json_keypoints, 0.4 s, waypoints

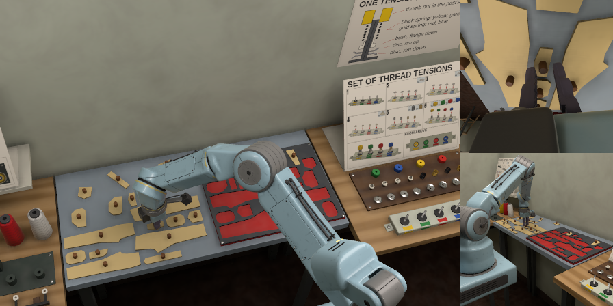R 547 365 29, 0 0 -100, 97 26 0, 21. Base. Camera -252 468 1343, 59 -23 -78, -30 -95 5
{"arm": {"points": [547.0, 365.2, 149.0, 527.1, 359.8, 29.0, 567.0, 370.5, 29.0]}, "base": [0.0, 0.0, 0.000]}

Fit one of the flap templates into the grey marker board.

{"arm": {"points": [548.4, 365.8, 139.9, 532.3, 361.5, 19.8, 564.9, 370.3, 19.9]}}
